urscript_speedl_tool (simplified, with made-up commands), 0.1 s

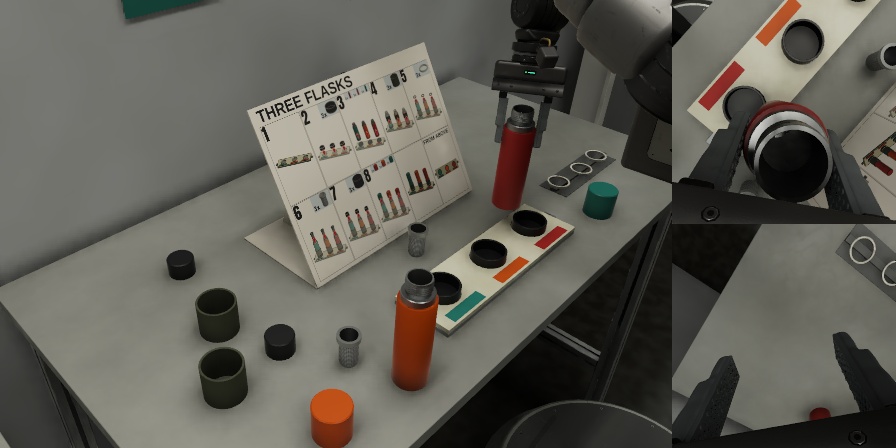R 514 416 1338, 0 100 0, 5 0 -100, 73. L 304 502 949, -10 94 -33, -96 0 28, 52. Base. Camera 687, 0 58 81, 100 0 0

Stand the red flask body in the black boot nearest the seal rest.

right: speedl(in_tool([0.000, 0.000, 0.000, 0.00, 0.00, 0.00]), a=5)
right: rq_move(87)
left: speedl(in_tool([0.000, 0.000, 0.000, 0.00, 0.00, 0.00]), a=5)
left: rq_move(158)
set_base([0.000, 0.000, 0.00])
